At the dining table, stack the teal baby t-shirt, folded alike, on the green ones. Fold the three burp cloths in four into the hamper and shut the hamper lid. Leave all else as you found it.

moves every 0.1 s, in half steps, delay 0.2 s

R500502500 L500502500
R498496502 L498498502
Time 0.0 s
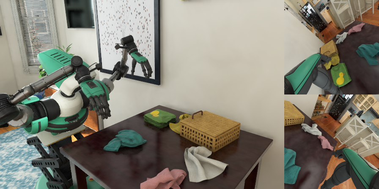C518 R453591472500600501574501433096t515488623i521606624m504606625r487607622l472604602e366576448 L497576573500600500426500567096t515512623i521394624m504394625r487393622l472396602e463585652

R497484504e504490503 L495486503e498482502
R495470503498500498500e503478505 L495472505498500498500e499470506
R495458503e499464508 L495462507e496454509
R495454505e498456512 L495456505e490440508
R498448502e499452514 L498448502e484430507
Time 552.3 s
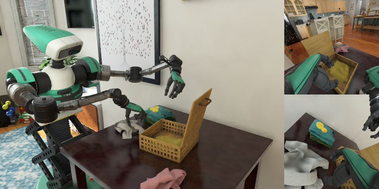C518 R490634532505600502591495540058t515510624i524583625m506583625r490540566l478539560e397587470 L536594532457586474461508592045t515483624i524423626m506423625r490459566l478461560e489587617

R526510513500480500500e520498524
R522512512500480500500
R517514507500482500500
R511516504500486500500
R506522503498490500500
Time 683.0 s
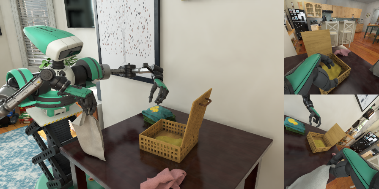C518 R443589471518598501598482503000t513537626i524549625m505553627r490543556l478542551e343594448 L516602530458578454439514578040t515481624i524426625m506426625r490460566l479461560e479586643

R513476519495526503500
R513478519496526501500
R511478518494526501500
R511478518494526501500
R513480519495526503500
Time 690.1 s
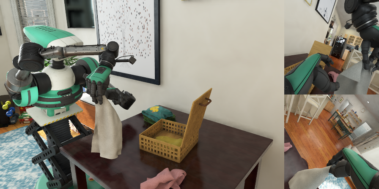C518 R457576460484599495461489408000t513538626i524549625m505552626r490543556l478542551e388533481 L467590488522539411407536492060t515491624i524416625m506416625r490460566l479461560e473624590

R501502496500516498500e516496523 L465496481490480500500
R501504496500516498500e516498525 L469496482490482500500
R500502498500514500500 L473498483490484498500
R500500500500512500500e511498520 L478498486492488499500
R498500500500508500500 L483498491494492501500
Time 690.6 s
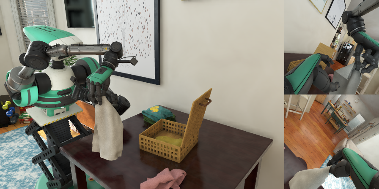C518 R457576459484599498448489415000t513538626i524549625m505552626r490543556l478542551e393532487 L459587483537530412410534474060t515491624i524416625m506416625r490460566l479461560e465626573

L491498496
R500502502
L500504500500500500500
hold
L500502500
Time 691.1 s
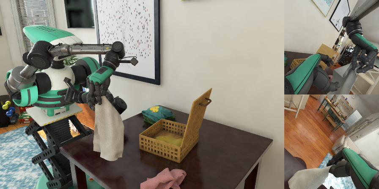C518 R457575458484599499441489420000t513538626i524549625m505552626r490543556l478542551e395533490 L455586481544525414412533464060t515491624i524416625m506416625r490460566l479461560e461626567

hold
hold
hold
hold
hold
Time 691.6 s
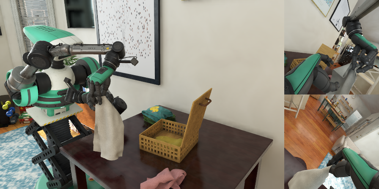C518 R457575458484599499441489420000t513538626i524549625m505552626r490543556l478542551e395533490 L455586481544525414412533464060t515491624i524416625m506416625r490460566l479461560e461626567

hold
hold
hold
hold
hold
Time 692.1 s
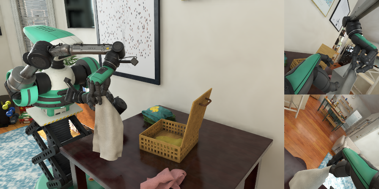C518 R457575458484599499441489420000t513538626i524549625m505552626r490543556l478542551e395533490 L455586481544525414412533464060t515491624i524416625m506416625r490460566l479461560e461626567

hold
hold
hold
hold
hold
hold
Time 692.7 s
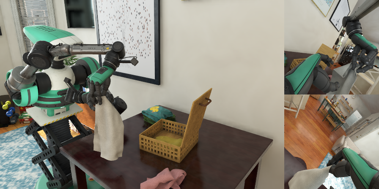C518 R457575458484599499441489420000t513538626i524549625m505552626r490543556l478542551e395533490 L455586481544525414412533464060t515491624i524416625m506416625r490460566l479461560e461626567

hold
hold
hold
L499500496500498500500
L498498489500494500500
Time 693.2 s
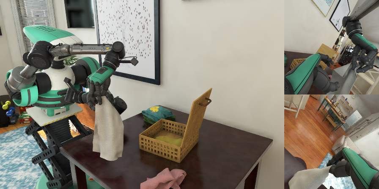C518 R457575458484599499441489420000t513538626i524549625m505552626r490543556l478542551e395533490 L455586481544525414412533464060t515491624i524416625m506416625r490460566l479461560e461626567

L499496484500492500500
L499494482500492498500
L500492478500490500500
L502494476500488500500
L504494478500488500500
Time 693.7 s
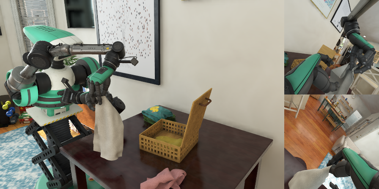C518 R457575458484599499441489420000t513538626i524549625m505552626r490543556l478542551e395533490 L455585477550525417415533459060t515491624i524416625m506416625r490460566l479461560e459624563

L506494479500488500500e493480470
L512496480500492500500e503476474
L516498480500494500500e509476481
L518498481500494500500e513470484
L518498479500496500500e515466486
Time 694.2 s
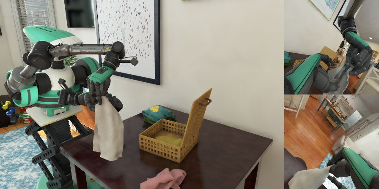C518 R457575458484599499441489420000t513538626i524549625m505552626r490543556l478542551e395533490 L458583471558525422419533451060t515491624i524416625m506416625r490460566l479461560e456620555

L518500481500496500500e514470488
L517500485e510476490
L511500494500498500500e509480494
L508500503500498500500e511484498
L505500515e507502507
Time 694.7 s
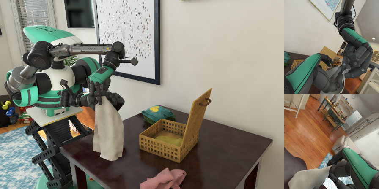C518 R457575458484599499441489420000t513538626i524549625m505552626r490543556l478542551e395533490 L463582466561525425422533447060t515491624i524416625m506416625r490460566l479461560e459613552

L508500524e501520514
L510500526e501522518
L510500526e501518516
L508498524e500514512
L507500519e498514510
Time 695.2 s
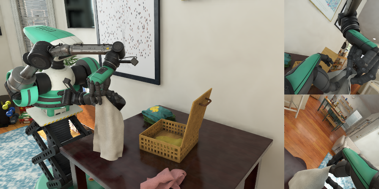C518 R457575458484599499441489420000t513538626i524549625m505552626r490543556l478542551e395533490 L465582470561525425422533447060t515491624i524416625m506416625r490460566l479461560e460615555

L505500515e497512508
L504500511e495510505
L501500506
hold
hold
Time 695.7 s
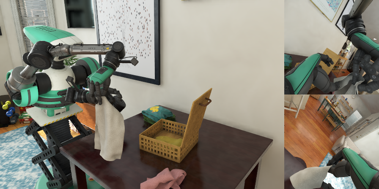C518 R457575458484599499441489420000t513538626i524549625m505552626r490543556l478542551e395533490 L466581475561525425422533447060t515491624i524416625m506416625r490460566l479461560e460620558

hold
hold
hold
hold
hold
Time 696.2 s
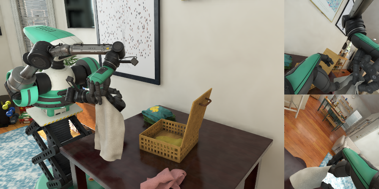C518 R457575458484599499441489420000t513538626i524549625m505552626r490543556l478542551e395533490 L466581475561525425422533447060t515491624i524416625m506416625r490460566l479461560e460620559

hold
hold
hold
hold
hold
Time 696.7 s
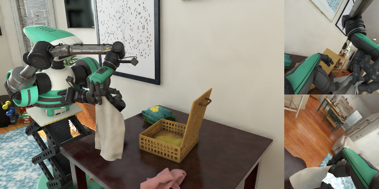C518 R457575458484599499441489420000t513538626i524549625m505552626r490543556l478542551e395533490 L466581475561525425422533447060t515491624i524416625m506416625r490460566l479461560e460620558

hold
hold
hold
hold
hold
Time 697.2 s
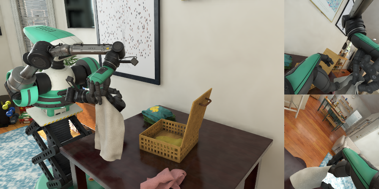C518 R457575458484599499441489420000t513538626i524549625m505552626r490543556l478542551e395533490 L466581475561525425422533447060t515491624i524416625m506416625r490460566l479461560e460620558

L498502502
L495502505
L491504506e488510498
L486506508
L482506509
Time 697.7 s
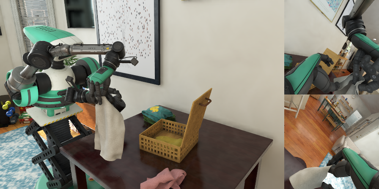C518 R457575458484599499441489420000t513538626i524549625m505552626r490543556l478542551e395533490 L466581476561525425422533447060t515491624i524416625m506416625r490460566l479461560e460620559

L482506509
L481506505
L480508498
L479508494
L477508490
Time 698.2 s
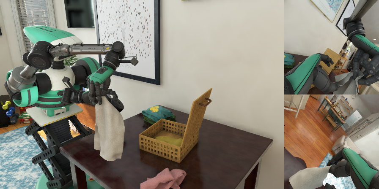C518 R457575458484599499441489420000t513538626i524549625m505552626r490543556l478542551e395533490 L461583478561525425422533447060t515491624i524416625m506416625r490460566l479461560e457622558

L480508486e491488482
L485508483e495486483
L491506484e497488485
L497506485e498490489
L498504487e499490492
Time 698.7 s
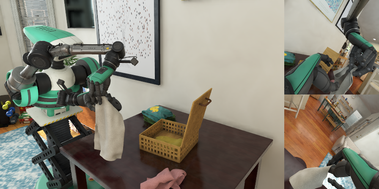C518 R457575458484599499441489420000t513538626i524549625m505552626r490543556l478542551e395533490 L456584474562525425422533447060t515491624i524416625m506416625r490460566l479461560e454621555

R498502500500502498500
hold
R500502500500500500500
hold
hold
